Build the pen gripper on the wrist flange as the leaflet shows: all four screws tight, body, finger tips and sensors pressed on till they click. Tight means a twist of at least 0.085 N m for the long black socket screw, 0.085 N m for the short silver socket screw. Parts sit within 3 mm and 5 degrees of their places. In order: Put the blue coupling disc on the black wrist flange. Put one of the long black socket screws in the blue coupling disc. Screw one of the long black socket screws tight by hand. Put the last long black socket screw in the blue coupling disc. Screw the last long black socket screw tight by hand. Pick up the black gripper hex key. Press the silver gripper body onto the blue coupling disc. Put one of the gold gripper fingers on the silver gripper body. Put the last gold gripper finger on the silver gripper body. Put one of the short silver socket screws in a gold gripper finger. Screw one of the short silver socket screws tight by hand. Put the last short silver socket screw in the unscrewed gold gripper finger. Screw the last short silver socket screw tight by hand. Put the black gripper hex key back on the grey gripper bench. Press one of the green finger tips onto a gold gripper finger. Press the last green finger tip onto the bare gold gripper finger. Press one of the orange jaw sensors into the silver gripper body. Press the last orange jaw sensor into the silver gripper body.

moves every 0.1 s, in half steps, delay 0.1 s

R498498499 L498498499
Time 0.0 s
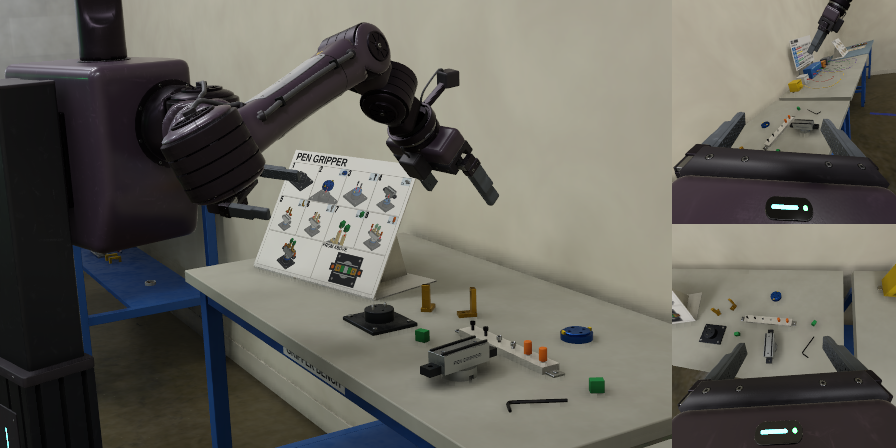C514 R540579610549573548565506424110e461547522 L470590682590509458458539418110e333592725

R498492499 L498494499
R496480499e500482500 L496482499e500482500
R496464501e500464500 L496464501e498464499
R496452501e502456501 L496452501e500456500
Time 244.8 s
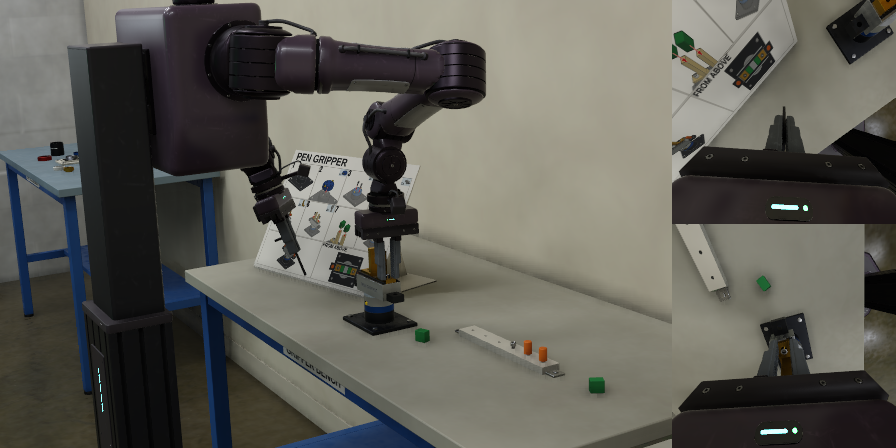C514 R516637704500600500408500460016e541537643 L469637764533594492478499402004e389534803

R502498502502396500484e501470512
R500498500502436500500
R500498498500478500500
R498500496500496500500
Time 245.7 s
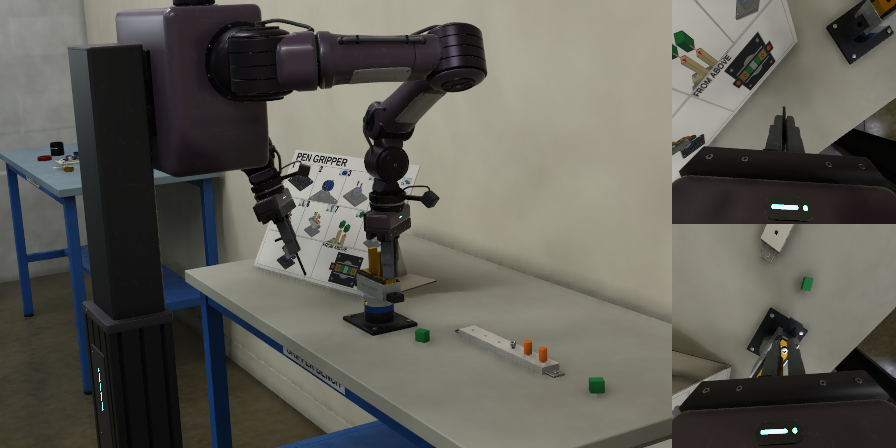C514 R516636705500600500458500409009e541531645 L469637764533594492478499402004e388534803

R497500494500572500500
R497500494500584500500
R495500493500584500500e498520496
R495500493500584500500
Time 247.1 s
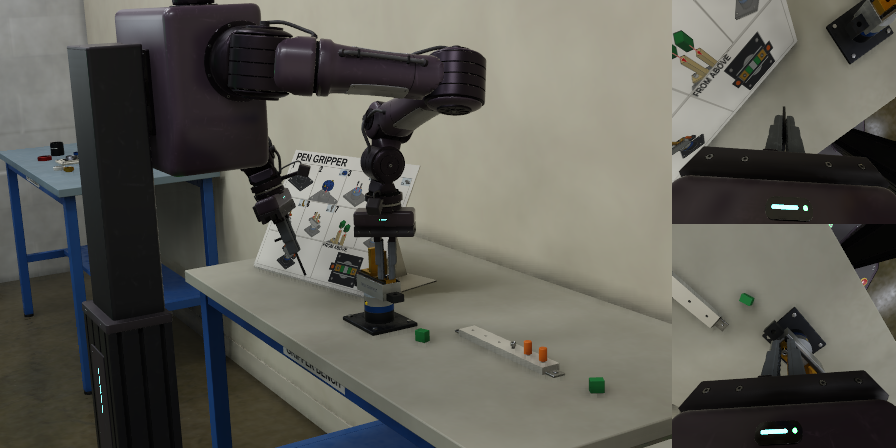C514 R515636704500600499401500516009e541540641 L469637764533594492478499402004e389534803

hold
R500500498500500500514
R500500498500500500508
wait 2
R498498498
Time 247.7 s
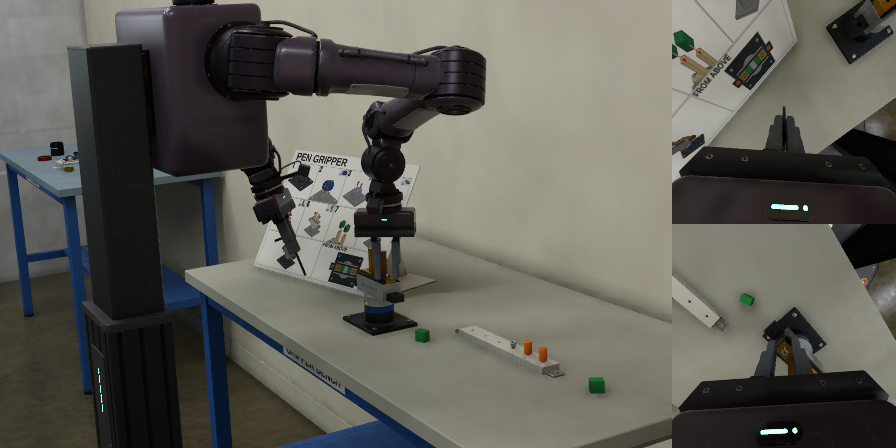C514 R515637704500600499401500516022e541540641 L469637764533594492478499402004e389534803

hold
R498496496
R499490494e502490496
R499478486502498500500e505470488
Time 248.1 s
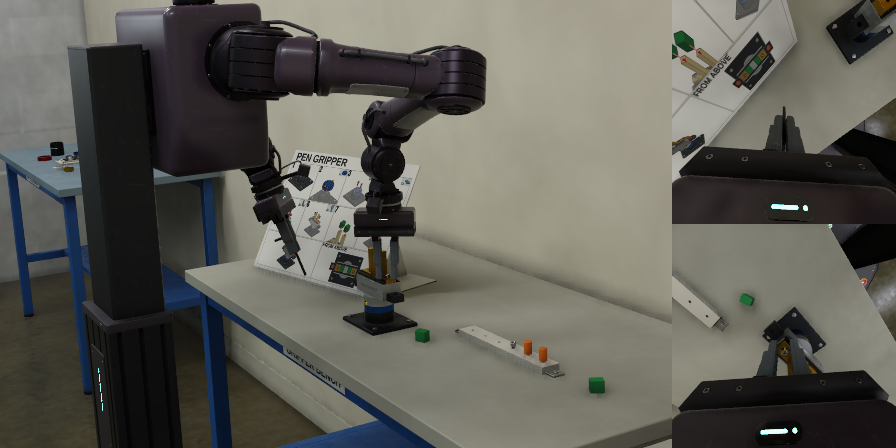C514 R515636704500600499401500516017e541540641 L469637764533594492478499402004e389534803

R500458466502492500500e507452471
R507450450500482500509
R528464445500466500500
R548482445500452500500
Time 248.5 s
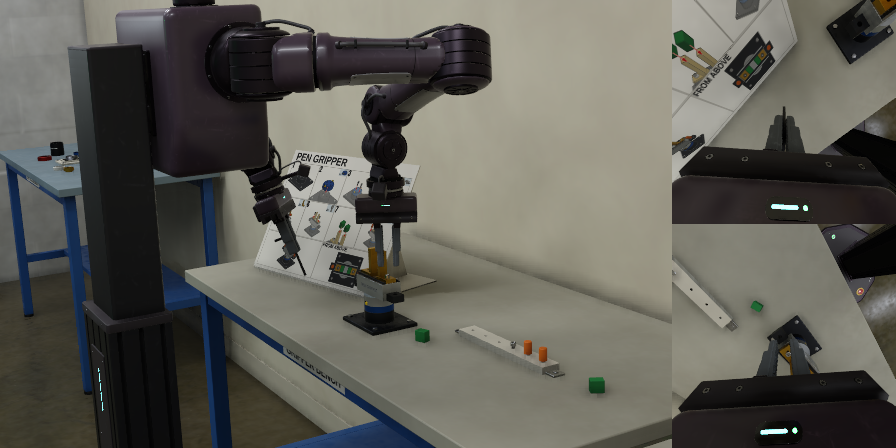C514 R516628696500600500400500505017e542532635 L469637764533594492478499402004e388534803

R558496448500448500500
R563504452500448500500
R565508452500448500500e491486451
R567510455500448500500e491488455
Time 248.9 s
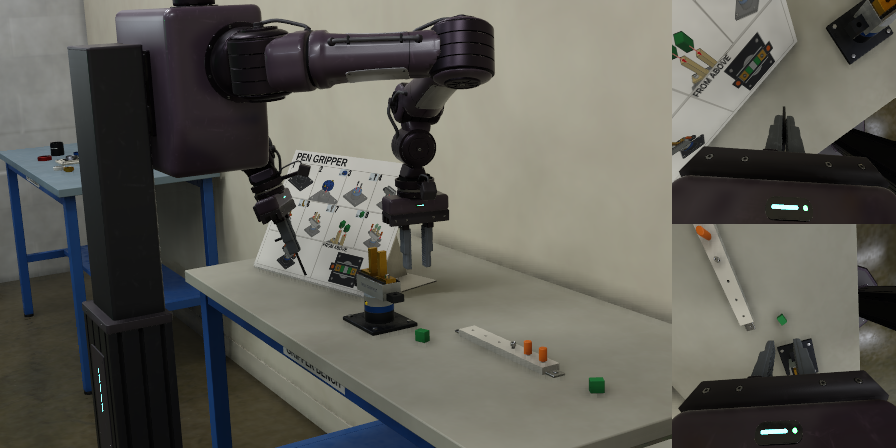C514 R530627685500600500406500466026e541528620 L469637764533594492478499402004e388534803

R569514455500450500500e492492465
R569516453500450500500
R569516455500448500500
R569518457500448500500
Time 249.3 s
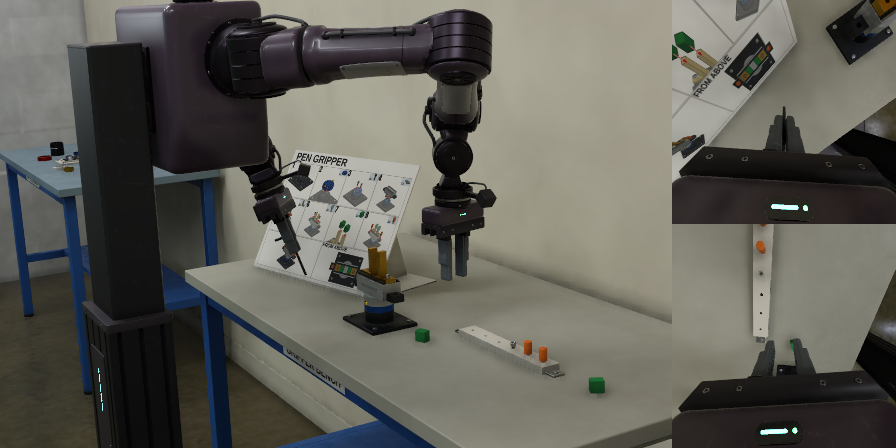C514 R545631675499600500426499433026e539526611 L469637764533594492478499402004e389533803

R567520459502448498500
R563522458502448498500
R558524462500450500500
R552528467500454500500e504516502
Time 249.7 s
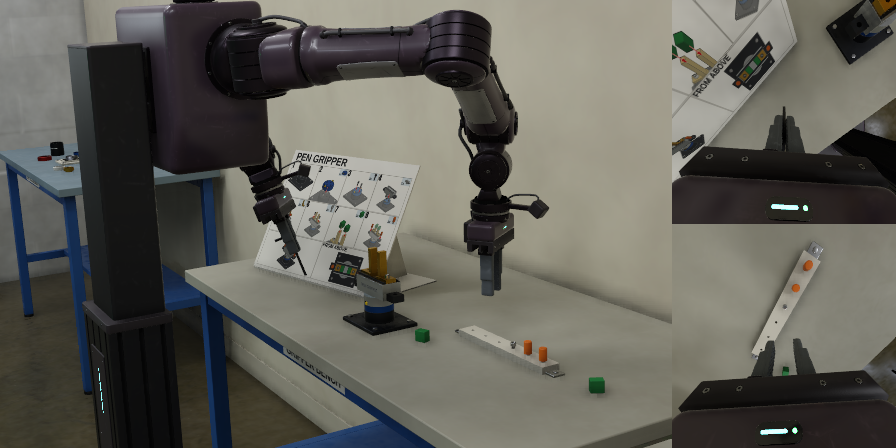C514 R558635668499600500453500412026e538526608 L469637764533594492478499402004e389533803

R541532474500460498500
R526530483500470498500
R511526491500482498500
R502520496
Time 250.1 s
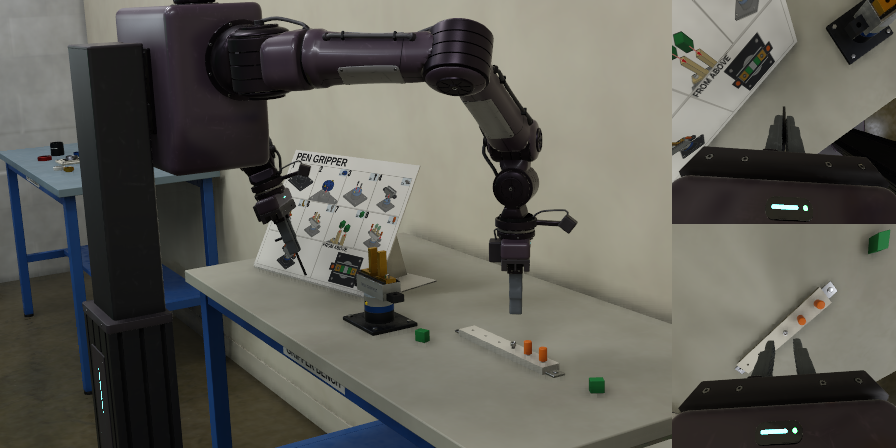C514 R568642662499600500483500402026e538529609 L469637764533594492478499402004e389534803

R498510498500498500500
R498502500
hold
hold
hold
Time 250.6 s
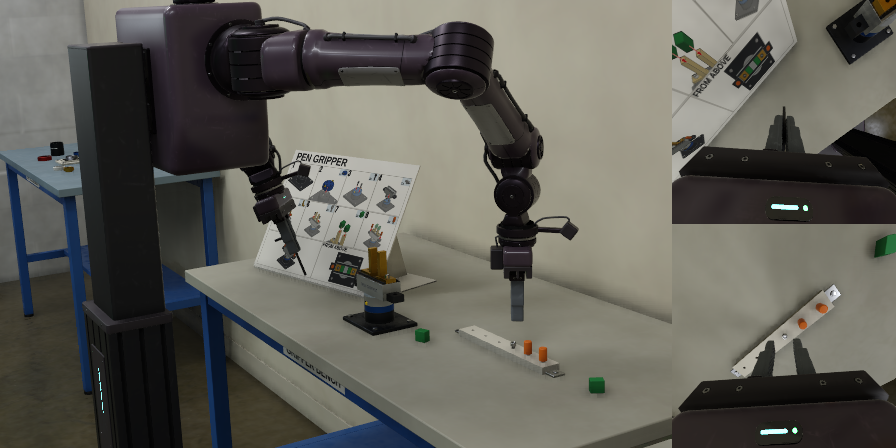C514 R568645662499600500485500401026e538530610 L469637764533594492478499402004e389534803

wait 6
R498510498
R496522498500502498500
R496536498
R496546498
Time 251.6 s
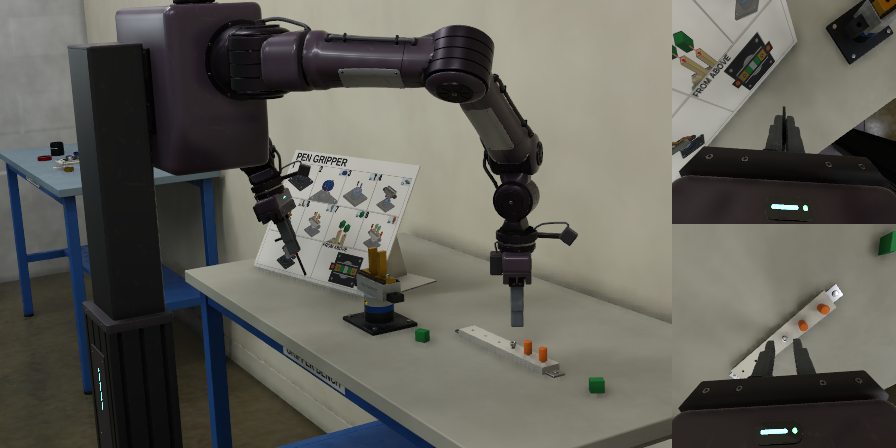C514 R568648661500600500484500401026e539532610 L469637764533594492478499402004e389534803

R498542498
R498530498
R498516498e500518504
R498506500500500500474e498516500
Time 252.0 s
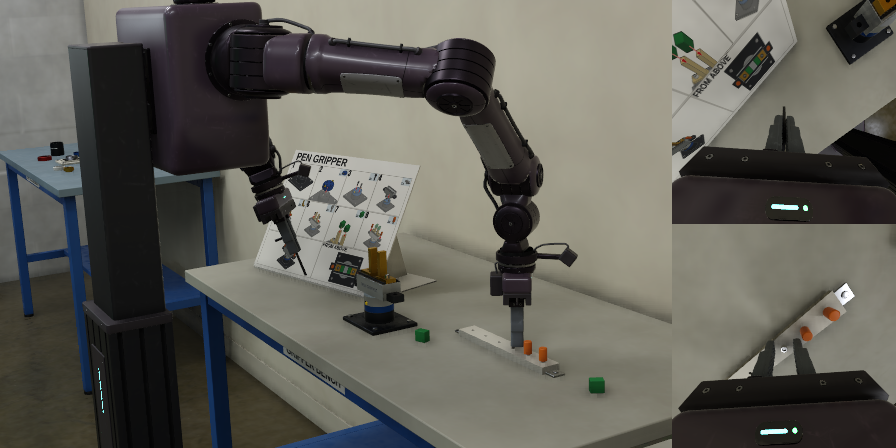C514 R568656661500600500484500401026e539537613 L469637764533594492478499402004e389534803

hold
hold
hold
hold
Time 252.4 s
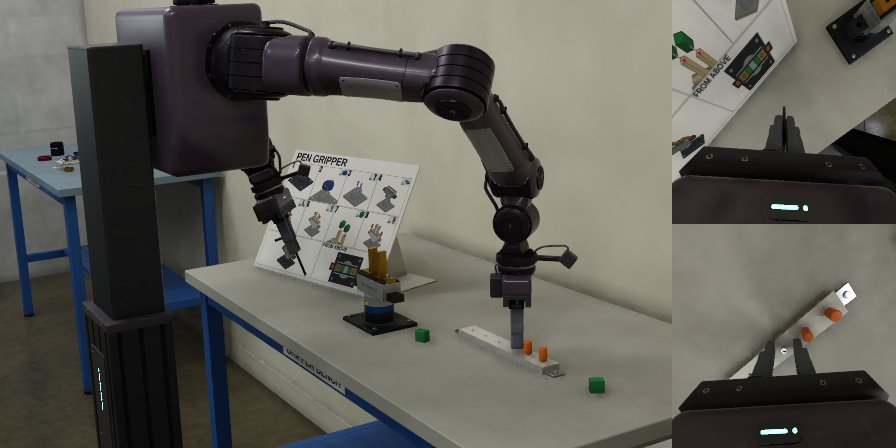C514 R568657661500600500484500401026e539539613 L469637764533594492478499402004e388534803

hold
hold
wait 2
R498490498
R498476500500498500500
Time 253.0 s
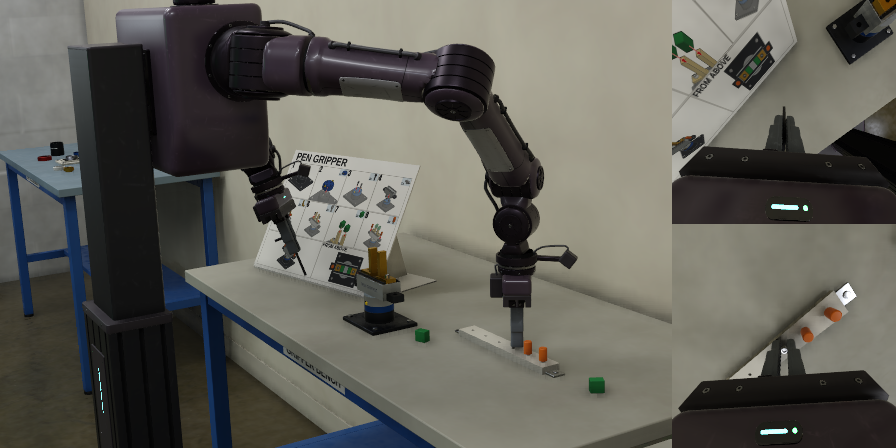C514 R568657661500600500484500401009e539539613 L469637764533594492478499402004e388534803

R498448500500492498500
R496422502500484500500
R491404505500476500500
R487396509500470500500
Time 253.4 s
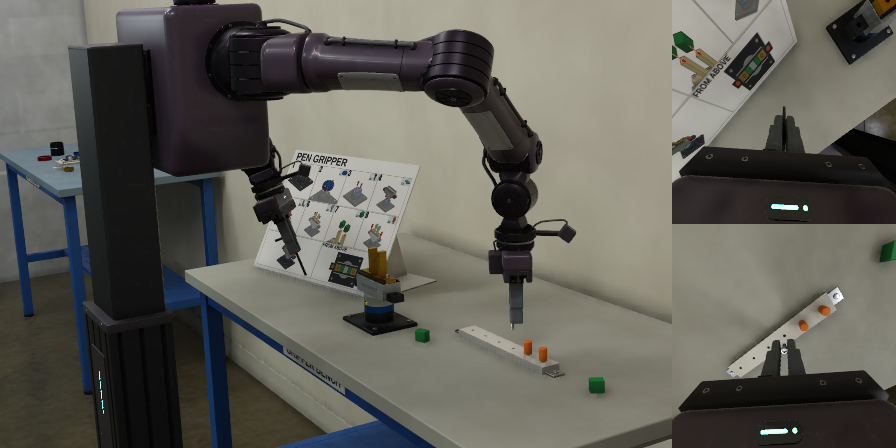C514 R568644662500600500493500400009e538533609 L469637764533594492478499402004e388534803

R482396514500466502500
R478400520500462502500e495454493
R469406527500458502500e497454506
R462414534500456500500e499458512
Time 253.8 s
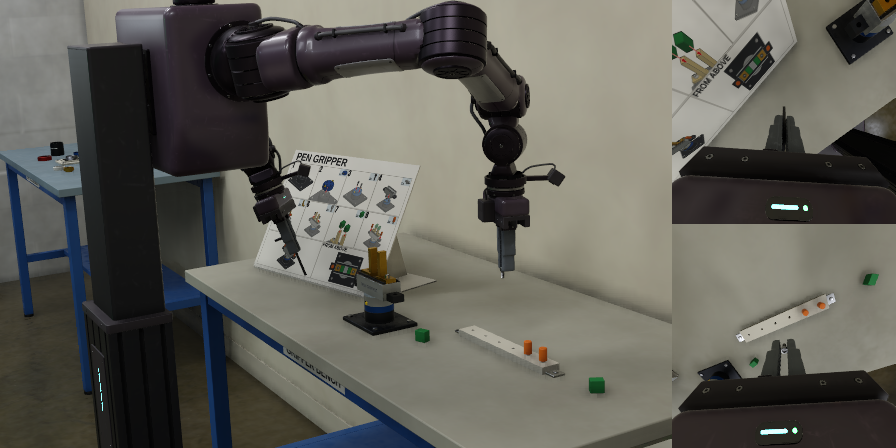C514 R564621666500600501520500402009e536523604 L469637764533594492478499402004e389534803

R455424542500454500500
R449434549500450500500
R444448555500450500500e506458541
R440460558500450502500e507454553
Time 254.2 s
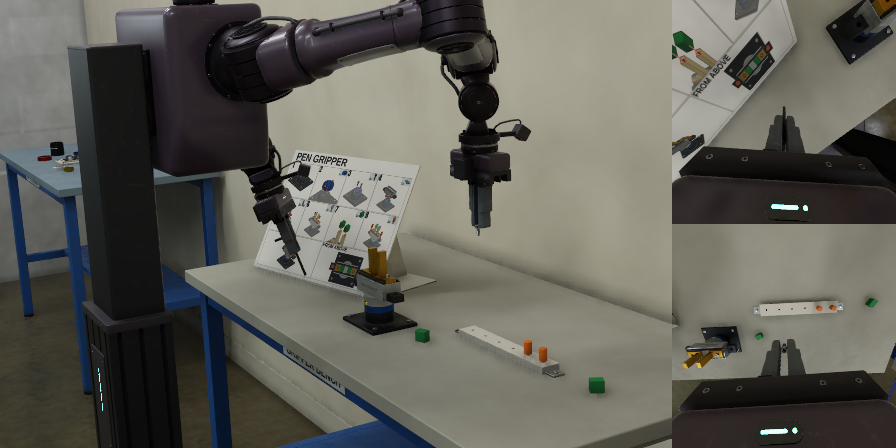C514 R554605676501600501554500416009e536514606 L469637764533594492478499402004e389534803

R435470562500450502500e508466559
R433480563500450500500e510480561
R433490565500450500500e509484567
R431498565500450502500e507486573
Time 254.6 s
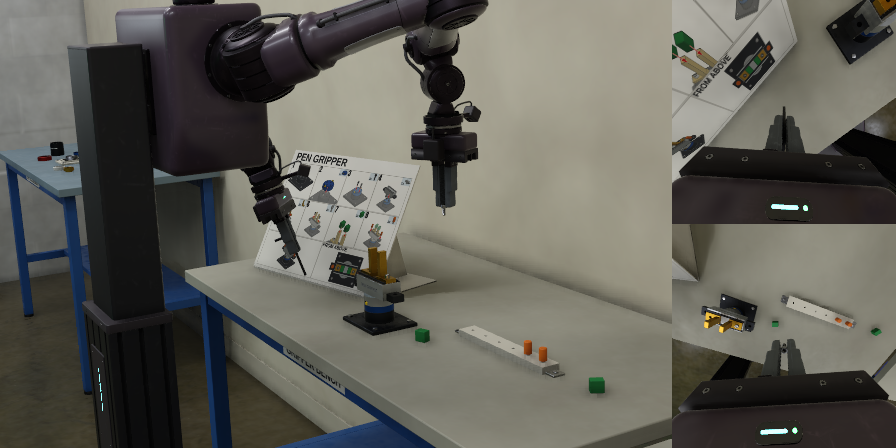C514 R540600690500600500582500443009e537506618 L469637764533594492478499402004e389534803

R431504565502450500500e504492575
R431508565502450500500e502496579
R433514561500450500500e498498582
R437522560500450500500e493504584
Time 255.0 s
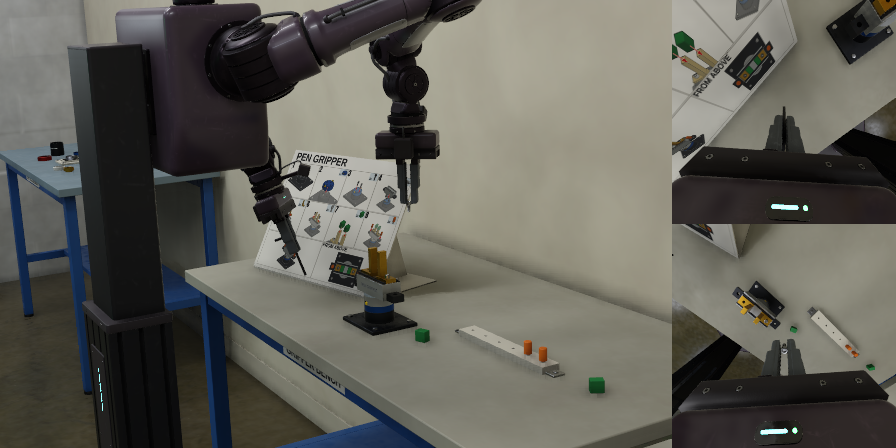C514 R526601703500600500597500474009e538504635 L469637764533594492478499402004e389534803

R440532558502448500500e492510580
R444542555502448500500
R451556545502450500500e490536573
R458568538502452500500e491546565
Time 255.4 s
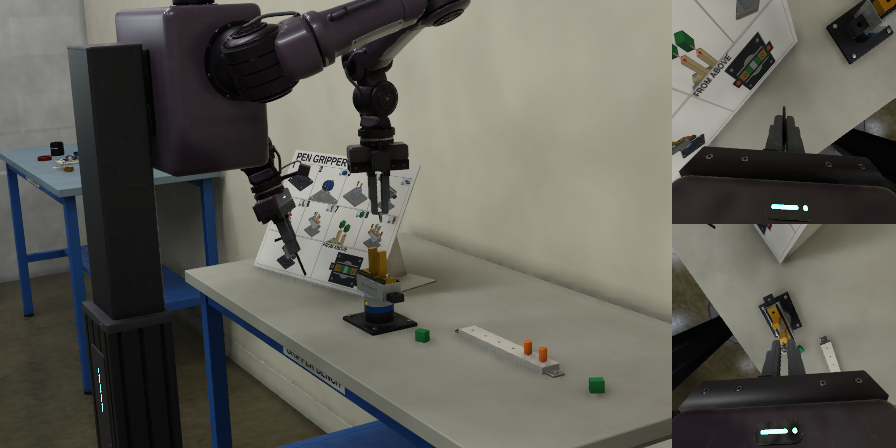C514 R512609718500600500598500518009e536506654 L469637764533594492478499402004e389534803

R469576525502460500500
R483578512500470500500
R491562505500482500500
R496542500502492500500
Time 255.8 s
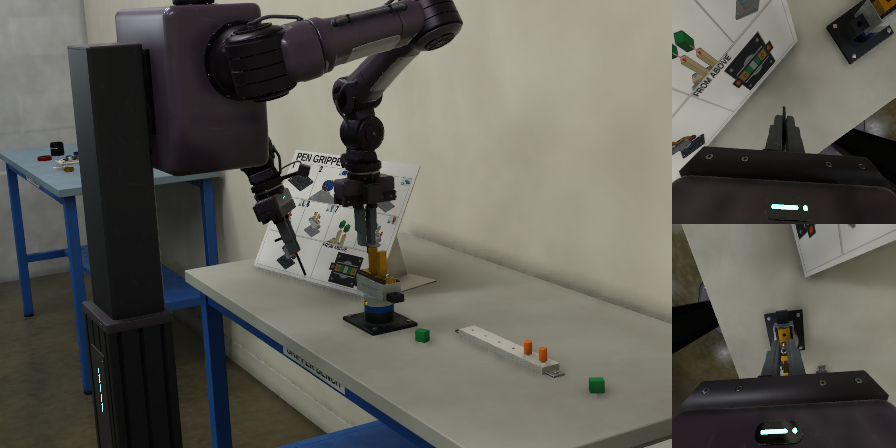C514 R506626723500600499589500545009e533516666 L469637764533594492478499402004e389534803

R498522496
R500508496
R500500496500500500500
hold
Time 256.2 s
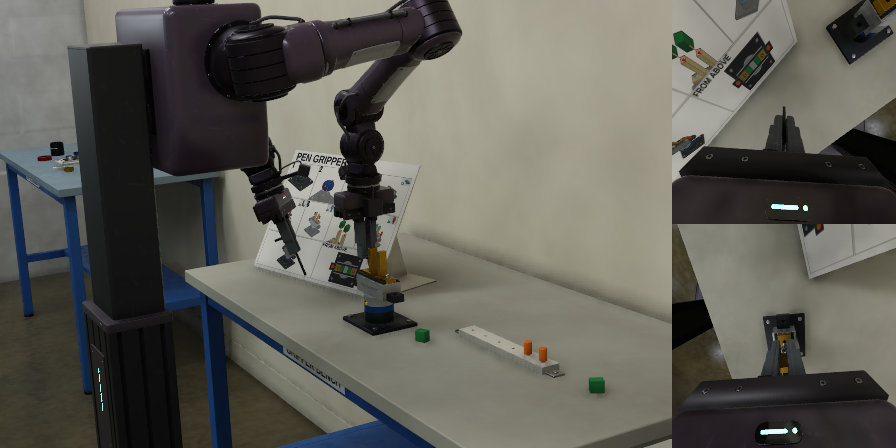C514 R506631723500600500588500547009e533520668 L469637764533594492478499402004e389534803

R498498498
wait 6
R500500498
R500504498
R500506498
R498508498
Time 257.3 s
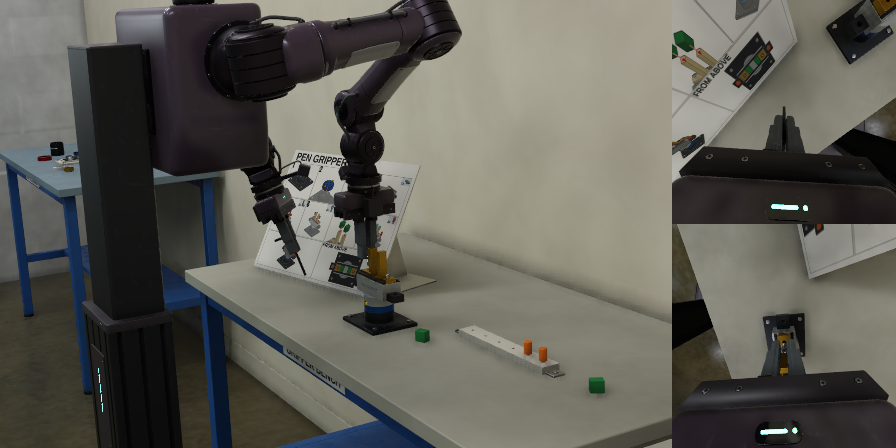C514 R506631723500600500588500547009e533520668 L469637764533594492478499402004e389534803

R498508498
R498508498
R500506498
R500506498
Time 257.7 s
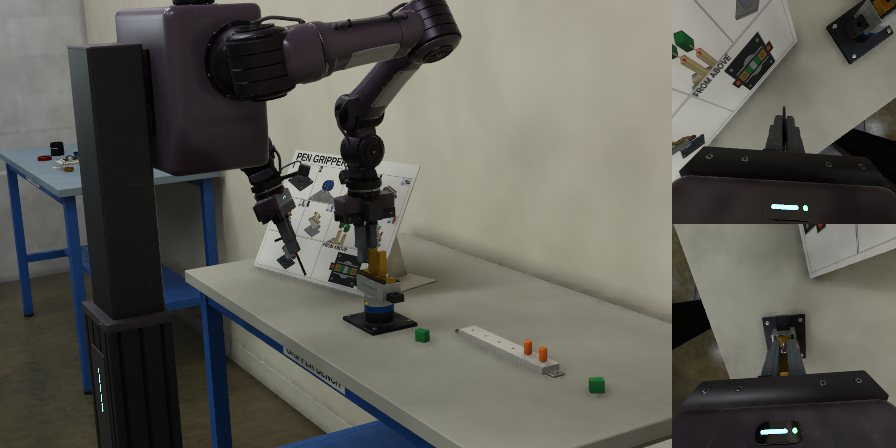C514 R506633723500600500588500547009e533521668 L469637764533594492478499402004e389534803

R498508496
R498508496
R500508498
R500508496
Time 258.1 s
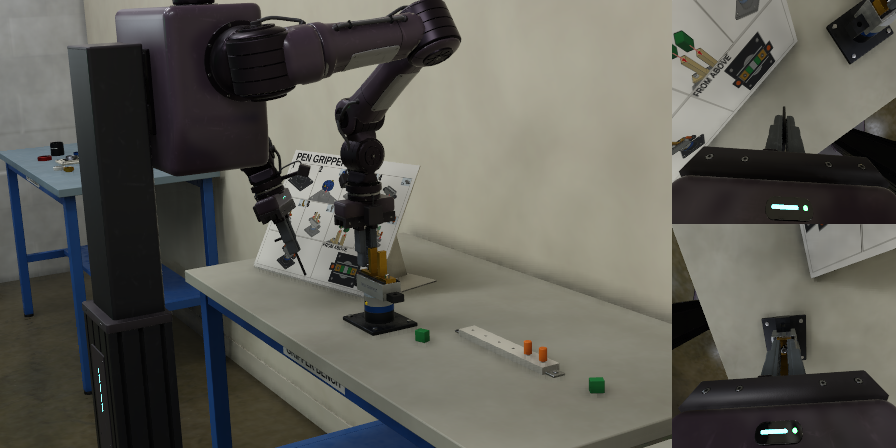C514 R506635723500600500588500547009e533522669 L469637764533594492478499402004e389534803

R498498498
R500498496
hold
hold
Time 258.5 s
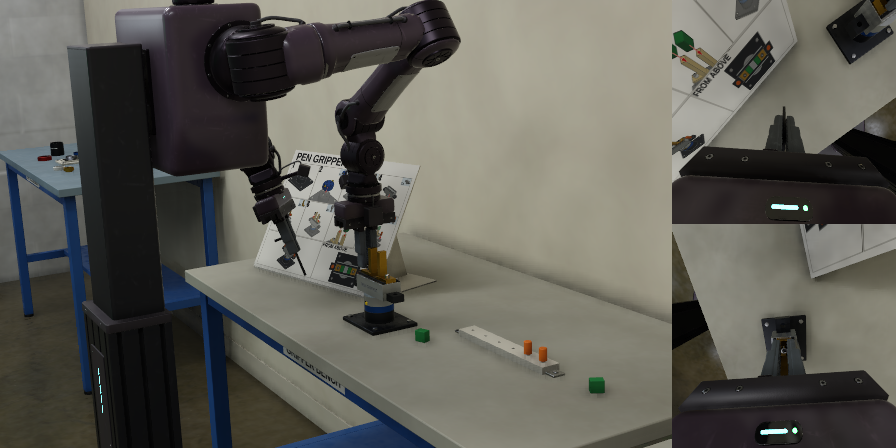C514 R506635723500600500588500547009e533523669 L469637764533594492478499402004e389534803

hold
hold
R502500498500536500500
R504500498500572500500
R504502498500582500500
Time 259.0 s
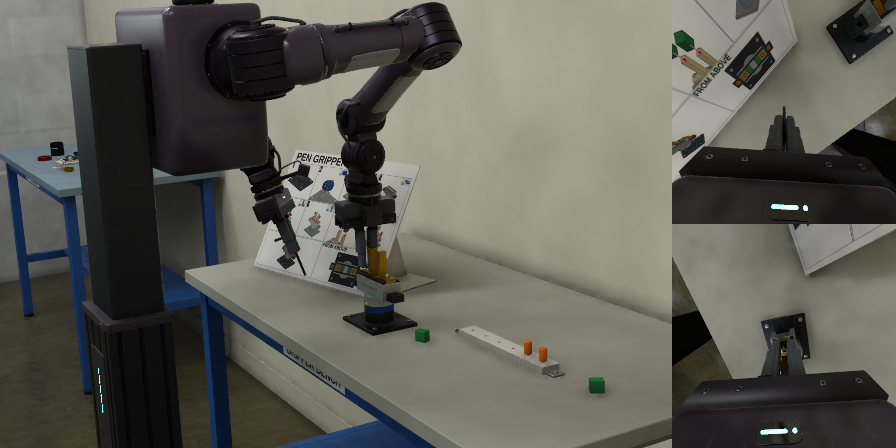C514 R506635723500600500596500529009e533524668 L469637764533594492478499402004e389534803

R504502496500578500515
R502500496500548500507
R500500496500516498500
hold
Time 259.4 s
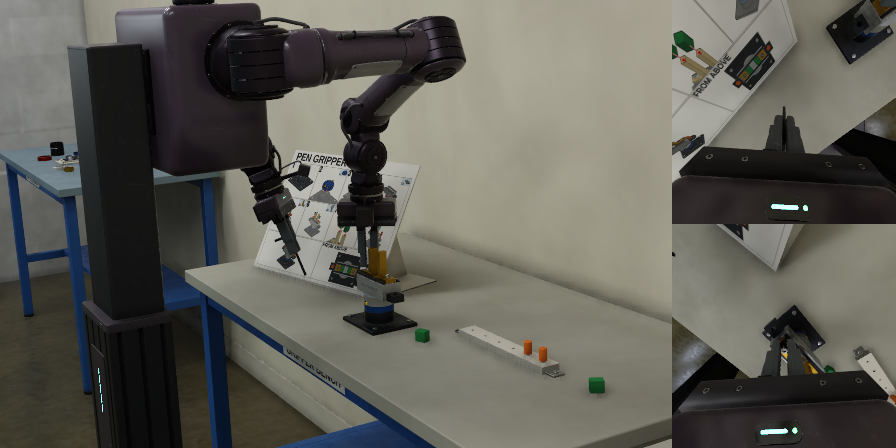C514 R507635723499600500599501486009e535529665 L469637764533594492478499402004e389534803

hold
hold
R498500498500492500500
R496498500500452500500
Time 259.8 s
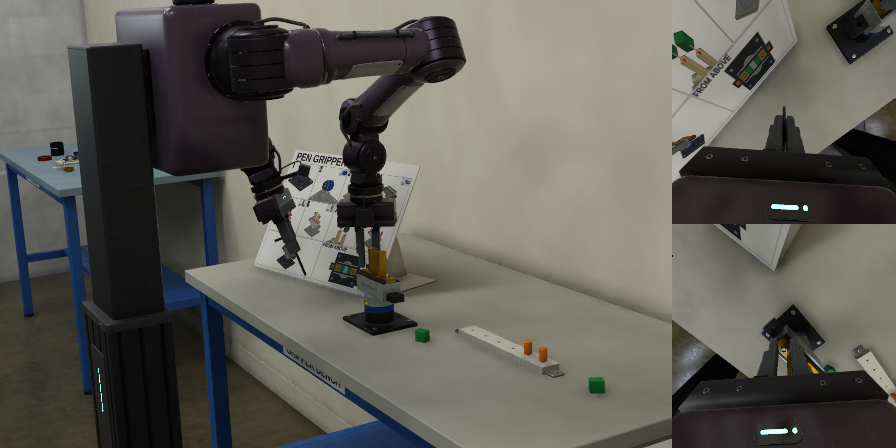C514 R507636723500600500599500485016e535529666 L469637764533594492478499402004e389534803

R494498499500410500500
R492498497500392500500e488462521
R493498493500388500500e486458521
R495498493500388500500
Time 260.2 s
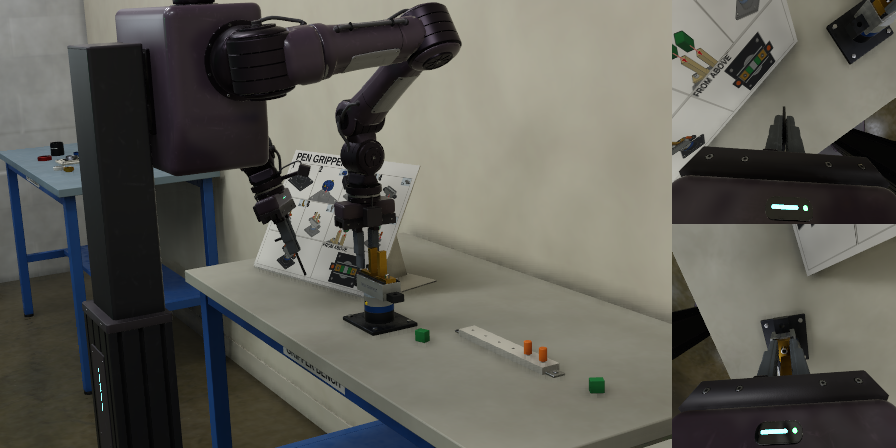C514 R506636723500600500587500550016e533524669 L469637764533594492478499402004e389534803

R497498494500396500484
R499498494500436500500
R498498496500478500500
hold
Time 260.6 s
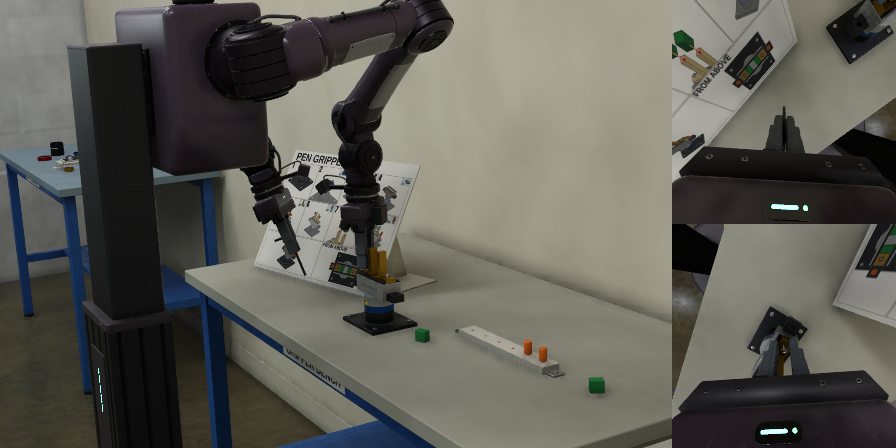C514 R505636722501600500543500591012e530517672 L469637764533594492478499402004e389534803

hold
hold
R500498498502508500500
R500498500502548500500
R502498502500590500500
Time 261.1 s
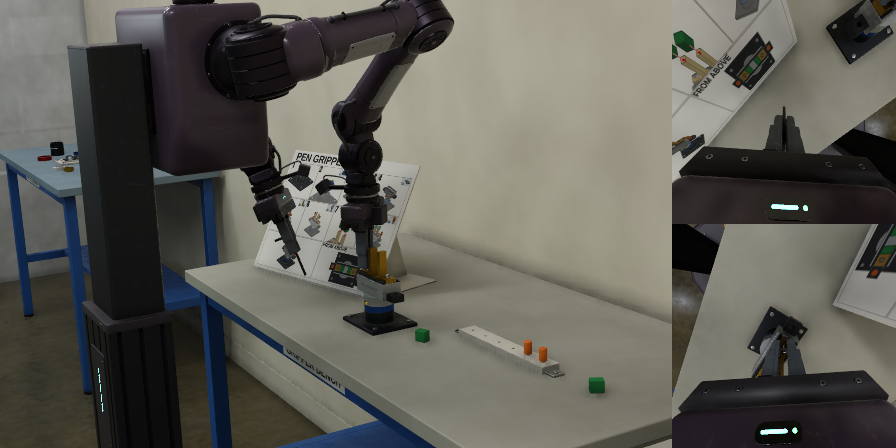C514 R505636723500600500544500590009e530517672 L469637764533594492478499402004e389534803

R504498502500608500500
R504498500500612500500
R504498500500612500500
R504498498500604500514e510528485
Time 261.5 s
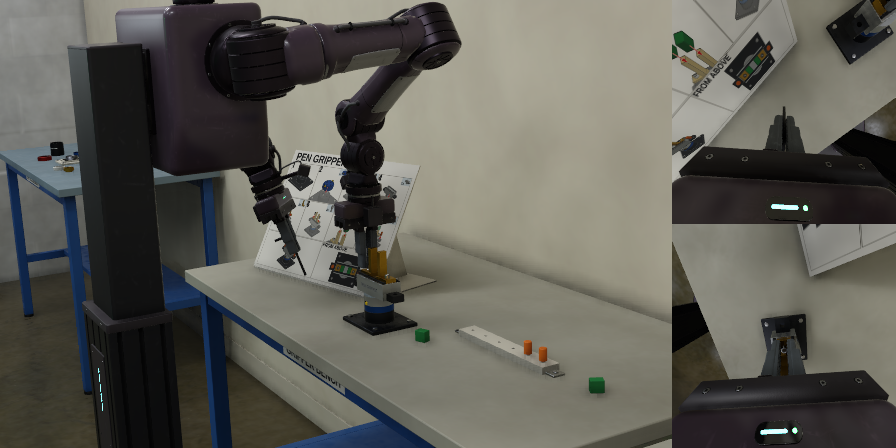C514 R506636723500600499594500534009e533525668 L469637764533594492478499402004e389534803

R502498498502564500507
R500498498502522498500
hold
R498500496500492500500
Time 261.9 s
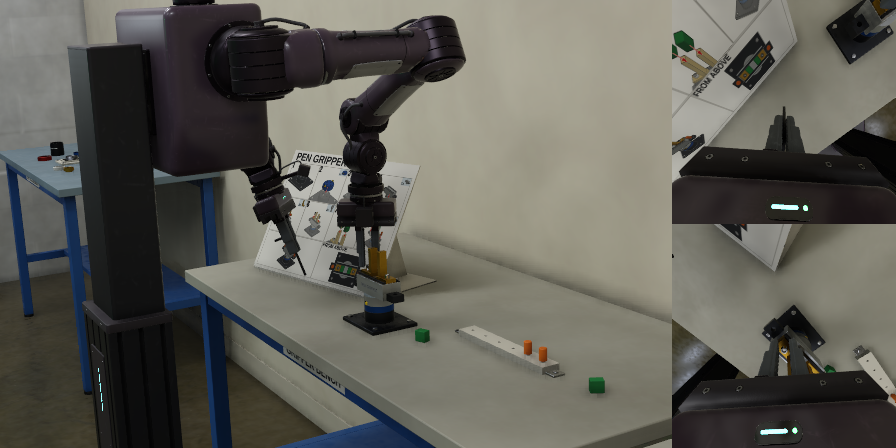C514 R507635724500600500599500484017e535529666 L469637764533594492478499402004e389534803

R496500496500452500500
R494500497500410500500
R494498497500390500500
R493498493500388500500
